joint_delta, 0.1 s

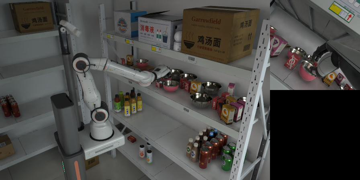R joints 20 -19 134 -61 -46 72, 605 3 115, 65 21 -73, 69 24 69, 34, tips 21 39 177, 34 94 178, 9 94 178, -14 57 93, -30 55 85. Torso joints 590. Camera -386 -1224 768, 46 78 -43, 85 -52 -3

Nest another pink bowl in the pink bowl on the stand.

R529523495476472516499t500500500m500501500r500500500l500500500
